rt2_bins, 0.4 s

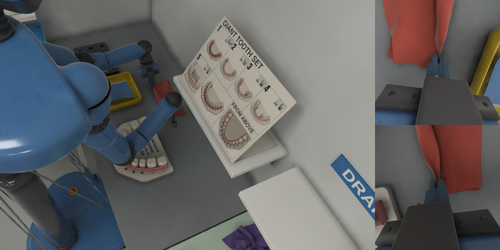R 559 -138 23, 26 28 -92, 87 -48 10, 4. L 647 46 23, -1 -23 -97, -87 48 -11, 3. Base. Camera -205 -684 1252, 51 28 -81, 61 -79 10

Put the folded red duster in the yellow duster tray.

0 125 130 146 106 92 130 241 128 127 153 108 91 130 242 128 128 128
